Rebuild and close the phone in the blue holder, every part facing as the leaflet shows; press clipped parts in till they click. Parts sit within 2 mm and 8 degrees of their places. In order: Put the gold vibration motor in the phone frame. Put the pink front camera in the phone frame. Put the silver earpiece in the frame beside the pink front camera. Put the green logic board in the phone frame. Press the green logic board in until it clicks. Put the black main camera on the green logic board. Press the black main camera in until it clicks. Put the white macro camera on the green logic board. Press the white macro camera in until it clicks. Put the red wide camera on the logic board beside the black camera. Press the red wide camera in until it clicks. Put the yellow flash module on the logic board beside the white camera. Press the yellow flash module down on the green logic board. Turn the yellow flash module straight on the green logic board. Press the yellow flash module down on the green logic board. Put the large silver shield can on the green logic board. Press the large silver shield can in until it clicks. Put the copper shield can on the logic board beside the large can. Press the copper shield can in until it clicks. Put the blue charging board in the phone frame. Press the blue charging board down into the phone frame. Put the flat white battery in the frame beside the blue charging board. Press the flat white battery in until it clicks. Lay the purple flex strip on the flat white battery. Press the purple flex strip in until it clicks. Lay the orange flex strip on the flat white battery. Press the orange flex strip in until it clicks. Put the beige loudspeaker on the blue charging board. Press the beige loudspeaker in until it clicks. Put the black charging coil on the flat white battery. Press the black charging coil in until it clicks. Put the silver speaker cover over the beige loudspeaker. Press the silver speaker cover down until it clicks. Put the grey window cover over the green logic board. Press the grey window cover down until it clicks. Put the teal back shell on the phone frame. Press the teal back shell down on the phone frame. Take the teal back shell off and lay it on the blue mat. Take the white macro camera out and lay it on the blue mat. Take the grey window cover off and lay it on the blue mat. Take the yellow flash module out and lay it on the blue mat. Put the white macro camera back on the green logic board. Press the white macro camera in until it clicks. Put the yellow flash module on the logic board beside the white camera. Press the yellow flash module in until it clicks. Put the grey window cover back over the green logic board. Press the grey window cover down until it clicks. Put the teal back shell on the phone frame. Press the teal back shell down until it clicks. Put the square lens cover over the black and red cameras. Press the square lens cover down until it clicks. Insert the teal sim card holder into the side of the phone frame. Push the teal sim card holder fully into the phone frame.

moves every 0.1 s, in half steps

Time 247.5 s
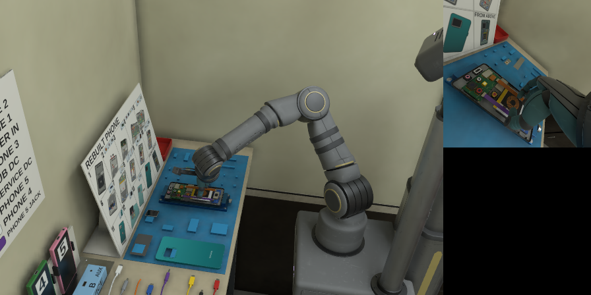C534 R490720510485599495520508598014t514522590i514558591m505537562e562648518

R499496491485498501500t501501500i501495500m500500501
R497498495t500504500
Rt500504500i500498500
R500500500498500499500t499500500i500499500
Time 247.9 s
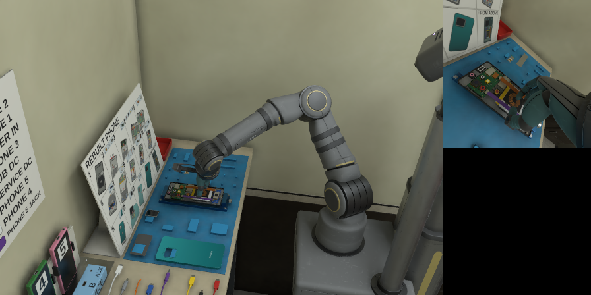C534 R490720509485598488519515597009t514524591i515554592m505536563e563648519

Rt500501499i500497499m500500498
Rt500501500i500499500m500500499
Rt500502499i500497499
R500508500500498500500t500499500i500499500m500500501
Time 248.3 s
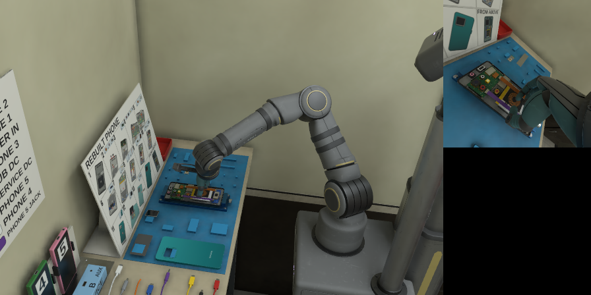C534 R490720509485598487519515597007t514525590i515552591m505536561e563648519

R500514500501496498500t500501500i500501500
R499518502
R499516502
R500518500
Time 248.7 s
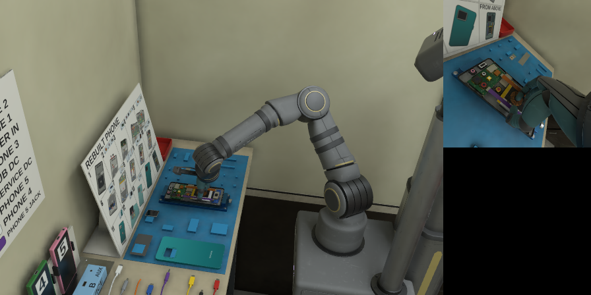C534 R490723509486598487518515597007t514526590i515553591m505536562e562649520

R501522498
R499528497
R499530496
R497530495i499502504
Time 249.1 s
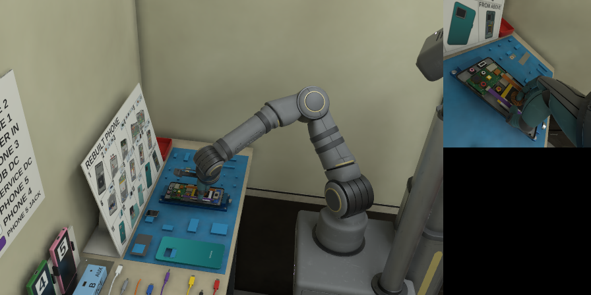C534 R490724509485598489518513598006t514526590i516551588m505536562e562649520

R497528495496498499500
R497528495i498503506
R497526495
R497516495i498504507
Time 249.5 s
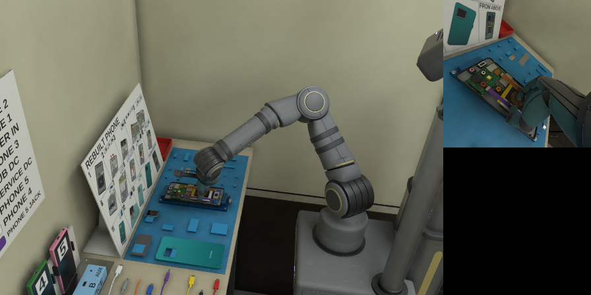C534 R490724509485598490517512598005t514526590i515551588m505536562e561649519

R497506495
R497496495i498505507
R499488497i498505506
R498484499
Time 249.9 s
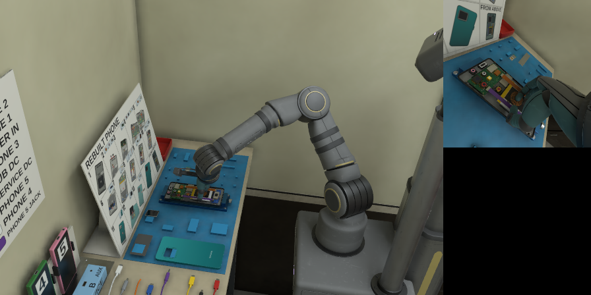C534 R490722509486598489517514598006t514526590i514553594m505536562e562649519

R500480500
R500484500i500500499
Ri501498496
R499498502i501497496
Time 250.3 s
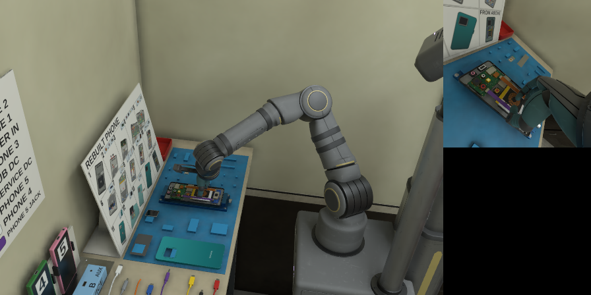C534 R490720508486598488517515597007t514526590i514555594m505536562e563648519

hold
hold
R499500508500494500500t500496500i500503499
R499500516501486498500t499494500i499506499
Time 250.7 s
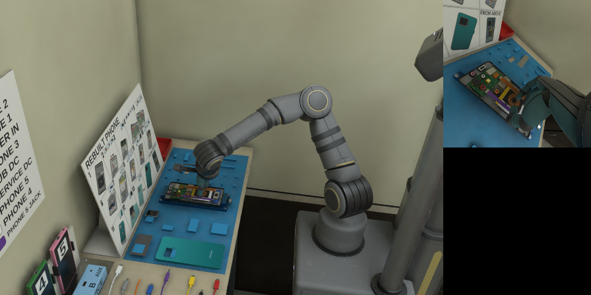C534 R490720509486598487516515598007t514526590i515554592m505536562e564648519

R496500530503474497500
R496500539503464497500t500496500e525506521
R496500545503458497500e532508525
R497500547504456495500e534508526
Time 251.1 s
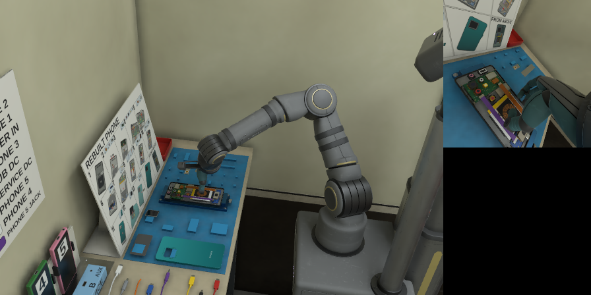C534 R489720516491599487494513599016t514520590i514559591m505536562e568649522

R497500547506456496500e532506523
R496502549505456497500
R497502547505456497500
R495502549505458497500
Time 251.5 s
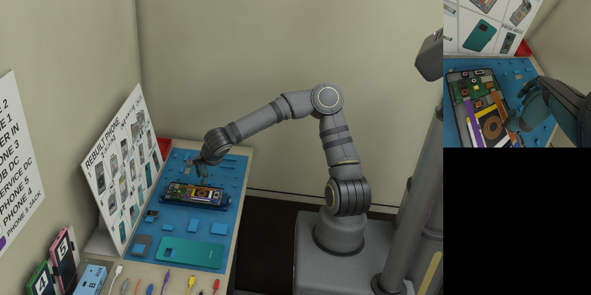C534 R489720525498599488467510594016t514520590i514559591m505536562e574650526

R495502547507458498500
R495504547507456498500
R497504547506456500500
R497504547504456499500
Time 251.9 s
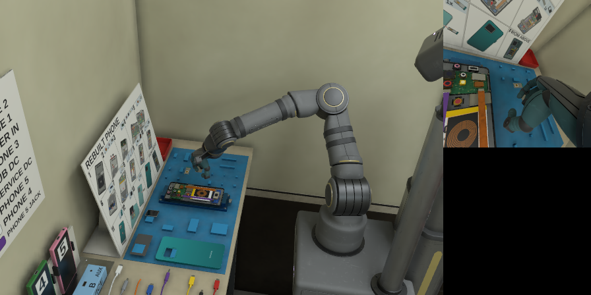C534 R488721533502600492443507582016t514520590i514559591m505536562e579653530

R497504547506456500500
R497504547506456500500
R497504547506456500500
R497506547506458500500
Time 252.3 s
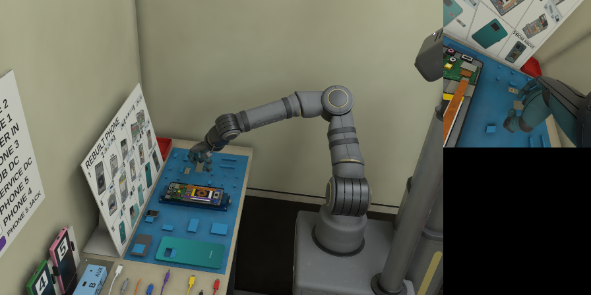C534 R488722542504600496423505564016t514520590i514559591m505536562e584657535

R497506547506456500500
R497508547508456502500
R497510547506456502500
R498512546506458502500
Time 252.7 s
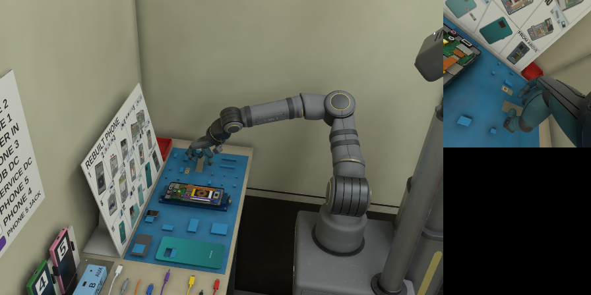C534 R487723550503600501409503541016t514520590i514559591m505536562e588664539

R497514541506462502500
R498516537506466502500
R498518527504474501500
R498518518502482501500
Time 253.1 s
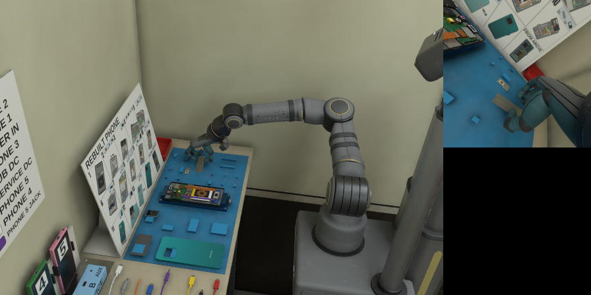C534 R487726557502600505402501522016t514520590i514559591m505536562e590671543

R499514508
R499510502
R500506500
R498504499
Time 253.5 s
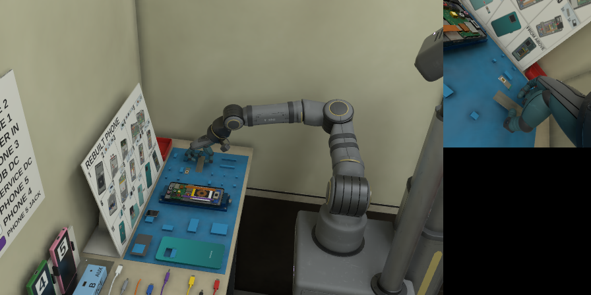C534 R487728557502600505402501520016t514520590i514559591m505536562e590673544

hold
hold
R500500500
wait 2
R500504500502498501500
R501510498
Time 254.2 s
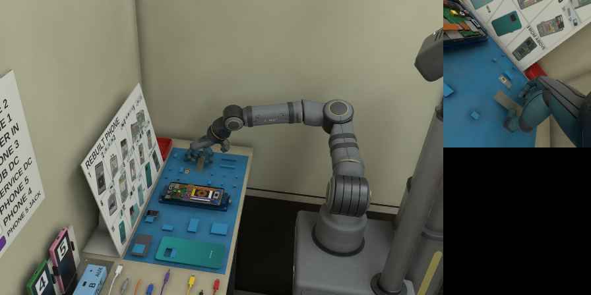C534 R487728558501600505402500519016t514520590i514559591m505536562e590673544

R501510498502498501500
R500508500
hold
hold
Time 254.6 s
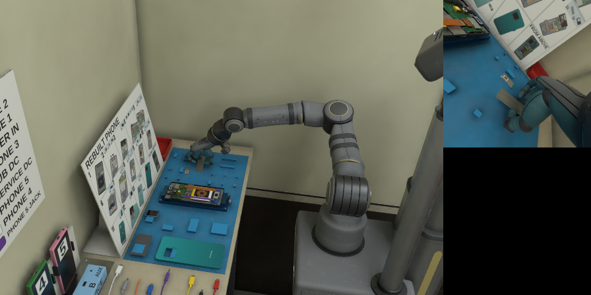C534 R487730558501600506402500518016t514520590i514559591m505536562e590674544

hold
Rt500502500i500498500
Rt500505500i500496500
hold
Ri500496500
Rt500499500i500500501
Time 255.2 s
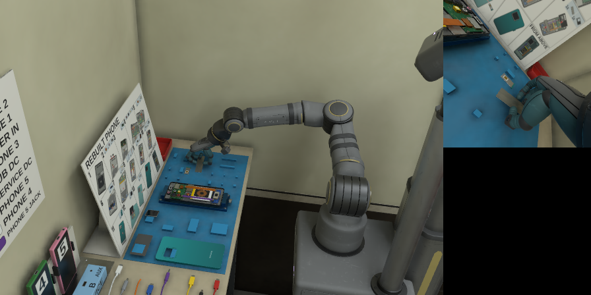C534 R487730558501600506402500518010t514524590i514555592m505536562e590674544

Rt500500499i500498499m500500499
Rt500501499i500497499m500500497
hold
R500496500m500500497
R500494500t500502499i500497499m500500497
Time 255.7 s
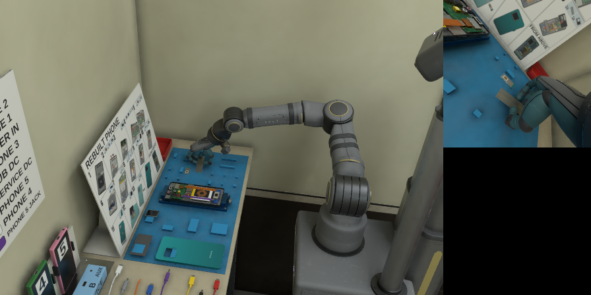C534 R487730558501600506402500518009t514524590i515554591m505536559e590674544

R500492500
R498492499m500500498
R498490499t500502500m500501498e502502501
Re501506503
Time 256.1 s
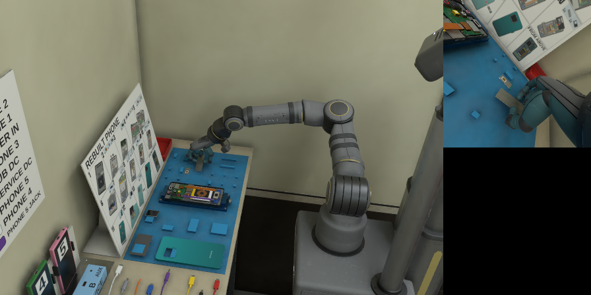C534 R487728557501600506402500518009t514524590i515554591m505537556e591674544

hold
R500500500
hold
hold
R502486492t501503499i501497499
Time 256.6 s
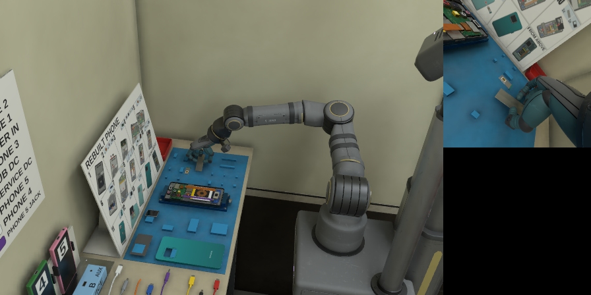C534 R487728557501600506402500518010t514524591i515554591m505537556e591674544

R504474480498500499500
R512464456494500500500
R520466433490502499500
R525470411487502500500
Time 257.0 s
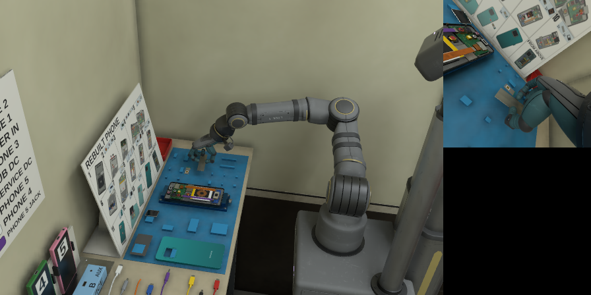C534 R490722549501600502402501519010t515523591i515554591m505537556e593671543

R528478402485504499500
R530486396484504499500
R530490394484502499500
R528496395485502499500
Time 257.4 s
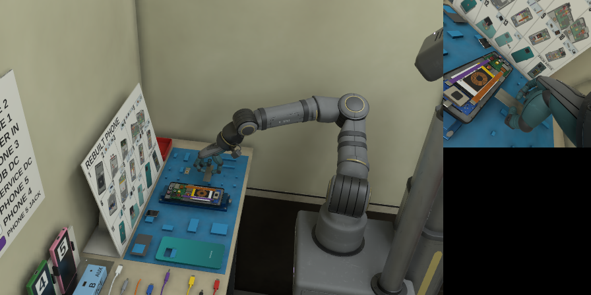C534 R495719530501600493402503521010t515523591i515554591m505537556e598666540

R527500399485502501500
R525504411487502500500
R522508427487502500500
R514510450
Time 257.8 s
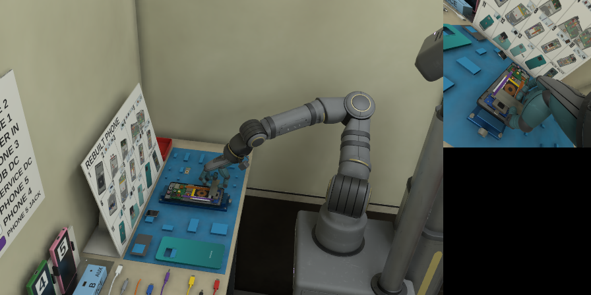C534 R500720514501599486403504522010t515523591i515554591m505537556e601663538

R507510471
R502506486496500499500
R500504494
R499502496
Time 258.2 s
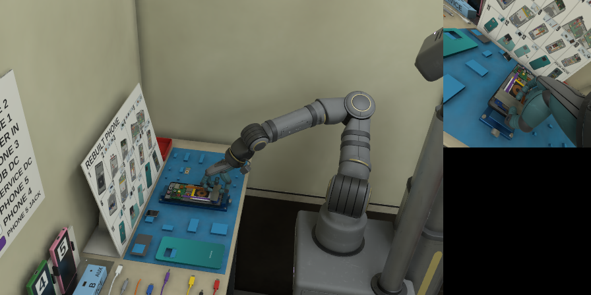C534 R501722511501599484403504522010t515523591i515554591m505537556e601663538

hold
hold
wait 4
R502506501t500504498
R502510501500498500500
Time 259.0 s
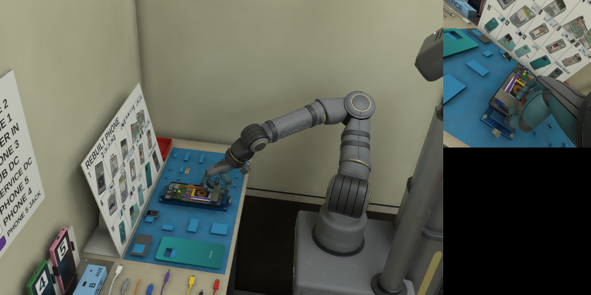C534 R501722511501599484403504522010t515524591i515554591m505537556e601663538

R502512501
R500508500
hold
hold
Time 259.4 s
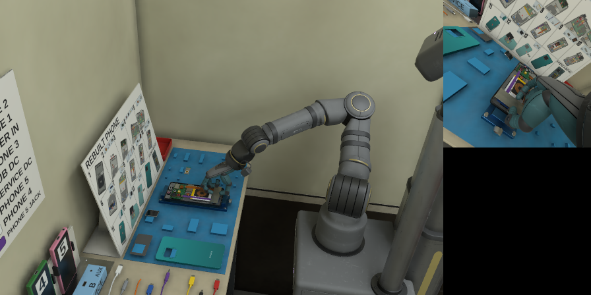C534 R501723511501599484402504521009t515524590i515554591m505537556e601663538

Rt500503499i500498500
Rt500501500i500499500
Rt500499500i500501500
Rt500498500i500502500
Rt500497500i500503500
Ri500503500m500500501
Ri499503500m500499503
Rt499499500m500500504
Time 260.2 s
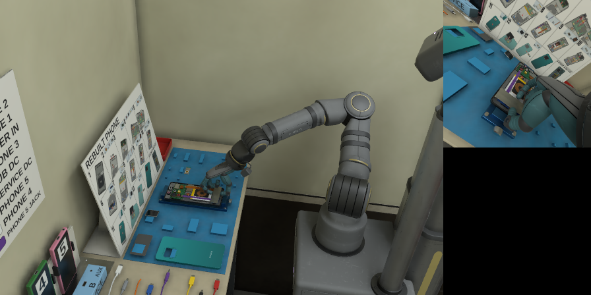C534 R501724511501599484402504521014t515521590i515557591m505537557e601663538

Ri499501500m500500505
R497496501m500500504
R500492500t500503500i500497500
R503486499501500496500t501505500i501495500
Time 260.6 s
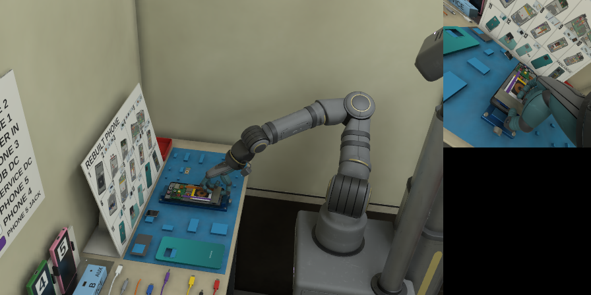C534 R501723511501599484402504521014t514521590i514558591m505537561e601663538

R507482498501500492500m500500501
R511484497500498487500
R514490496501496485500t500500499i500499499m500500499
R512494496501496485500t500498500i500499500m500499500
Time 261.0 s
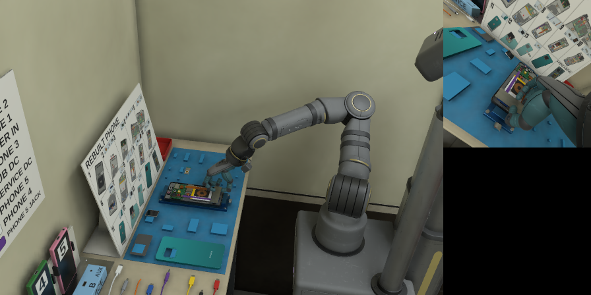C534 R503720511507598484403510520007t515526590i515554591m505537562e601663538

R510498495m500499500
R505498497500500494500t500501500i500497500m500500499
Rt499500500i499500500m500501500
Rt500503499i500498499m500501499
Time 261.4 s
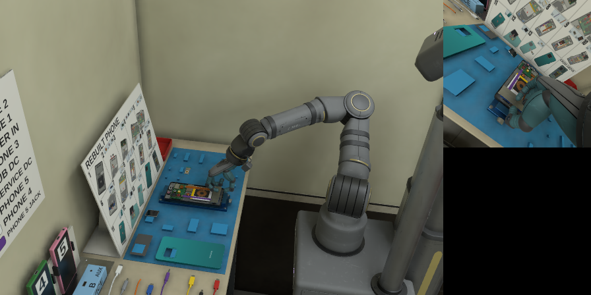C534 R505720510512598485403515520007t515524590i515552591m505536561e600662538

Rt500501500i500501500m500500501
hold
R500502500500498500500t500500501i500501501
R500508500502496501500
R500514500502494501500
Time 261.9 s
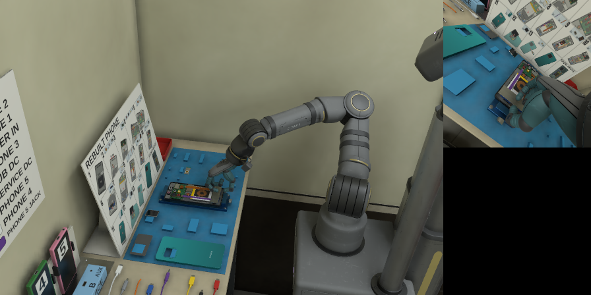C534 R505720510512598485403515519007t515526590i515553592m505536562e600662538

R497516501
R497516501
R500518500
R503524499
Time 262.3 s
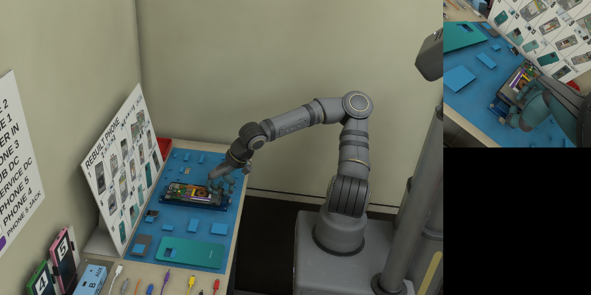C534 R505723510512598486403515517006t515526591i515552591m505536562e599663538

R503528499501500498500
R504532499
R505530497i499502503
R507528498
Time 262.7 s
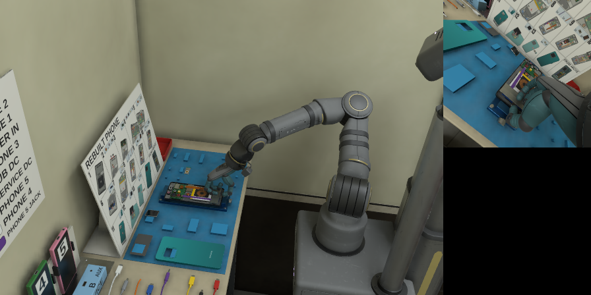C534 R504724510510599486402513517005t515526591i516550587m505536562e599663538

Ri498503505
R507524498i498504506
R507514498i498504507
R507502498
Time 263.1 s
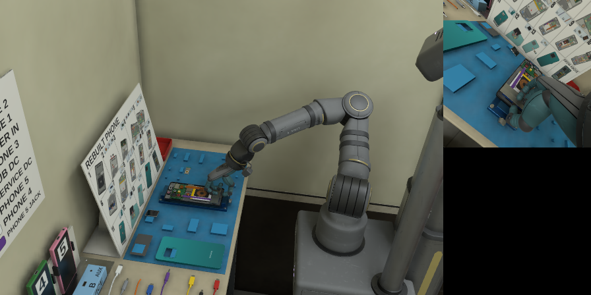C534 R504724510510599486402512517005t515526591i516551588m505536562e599663538

R504494499i498504508
R503488499i498504506
R502482501i498505506
R500480500
